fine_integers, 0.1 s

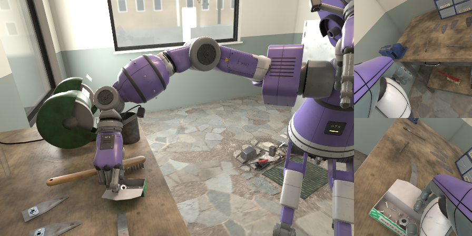R 570 -523 926, 0 0 -100, 87 50 0, 14, tips 17 26 107, 17 67 108, 6 44 73, -10 41 65. L 414 -69 1164, 0 0 -100, -100 0 0, 96, tips 15 12 123, 21 -106 124, 4 -106 125, -13 -107 122. Camera 907 -164 1291, -82 -43 -37, -45 89 -6
56982,-52315,92558,15692,27192,-20,1416,1680,2630,10664,1720,6722,10829,633,4368,7306,-996,4050,6521,41445,-6949,116450,22208,-22197,53,9600,1501,1197,12309,2111,-10565,12424,396,-10618,12530,-1255,-10691,12154

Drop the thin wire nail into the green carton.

56982,-52314,92658,15694,27191,-14,1459,1723,2582,10668,1717,6722,10823,633,4373,7418,-999,4052,6495,41439,-6966,116449,22205,-22200,53,9600,1500,1197,12309,2111,-10564,12424,394,-10618,12530,-1257,-10691,12154
